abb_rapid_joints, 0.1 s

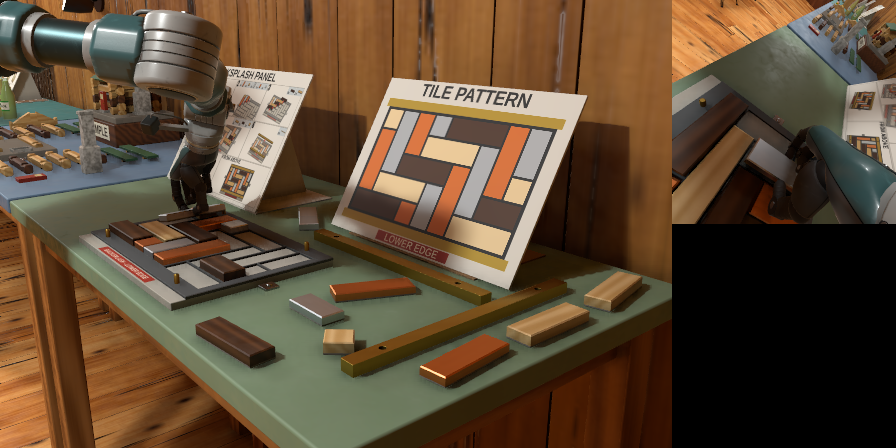R joints 60 81 -81 116 91 -53 -35, 398 -274 878, -9 -19 -98, 41 89 -21, 19, tips 17 23 107, 17 69 108, 7 45 63, -10 43 56, -22 42 51. Torso joints 718. Base. Camera -559 -1092 1232, 84 46 -29, 47 -88 -2
MoveAbsJ [60.5,80.8,-80.8,115.7,91.3,-52.9,-35.5], vmax, fine, tool0;
g_MoveTo 19.3;
Set_thumb [17.1,22.6,107.0];
Set_index [17.3,68.9,107.6];
Set_middle [6.6,44.8,62.6];
Set_ring [-10.1,43.0,55.8];
Set_little [-21.9,41.7,50.8];
Set_torso [718.1];
Set_base [0.0,0.0,0.0];

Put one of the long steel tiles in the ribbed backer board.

MoveAbsJ [59.4,80.4,-81.4,115.2,90.5,-51.6,-35.7], vmax, fine, tool0;
g_MoveTo 4.1;
Set_thumb [17.8,34.9,102.8];
Set_index [19.1,56.6,102.8];
Set_middle [6.6,44.8,62.5];
Set_ring [-10.4,42.4,56.0];
Set_little [-21.5,41.7,50.7];
